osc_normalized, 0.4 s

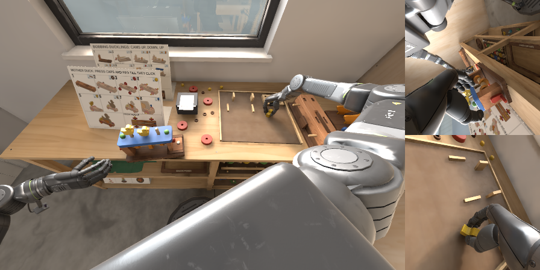R 360 -626 29, -26 -3 -97, 95 14 -26, 13, tips 14 32 124, 24 59 126, 7 60 125, -10 42 57, -21 41 52. L 414 221 114, 70 -65 -31, 70 71 10, 59, tips 15 -10 124, 22 -84 125, 4 -84 125, -12 -85 122, -27 -86 109. Base. Head -27 55. Camera 63 -34 603, 49 -26 -83, -46 -89 1

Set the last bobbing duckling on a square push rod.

[0.025, 0.213, 0.202, -0.012, 0.004, -0.085, 0.99, 0.000, 0.000, 0.000, 0.000, 0.000, 0.000, 0.000, 0.000, 0.000, 0.000, 0.000, 0.000, 0.000, 0.000, 0.000, 0.001, -0.002, 0.000, 0.000, 0.000, 0.000, -0.24, 0.000, 0.000, 0.000, 0.000, 0.000, 0.000, 0.000, 0.000, 0.000, 0.000, 0.000, 0.000, 0.000, 0.000, 0.000, 0.000, 0.000, 0.000, 0.000, 0.000]
